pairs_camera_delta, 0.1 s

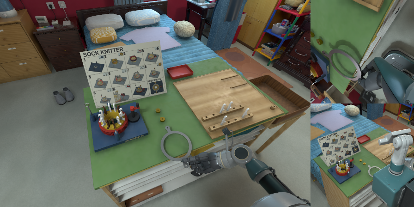R 123 239 643, -100 8 -3, 0 45 89, 0, tips 14 39 124, 16 54 125, 6 45 63, -10 43 56, -22 42 51. Base. Head -20 47. Camera 648, 0 -68 -73

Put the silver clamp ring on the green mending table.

position x=+0 y=+5 z=+6 rotation rx=+0.1 ry=+0.1 rz=+0.0 thumb thumb_x=-1 thumb_y=+20 thumb_z=-8 index index_x=+5 index_y=-23 index_z=-11 middle middle_x=+0 middle_y=+0 middle_z=+0 ring ring_x=+0 ring_y=+0 ring_z=+0 little little_x=+0 little_y=+0 little_z=+0 | base forward=+0 left=+0 turn_left=+0.0
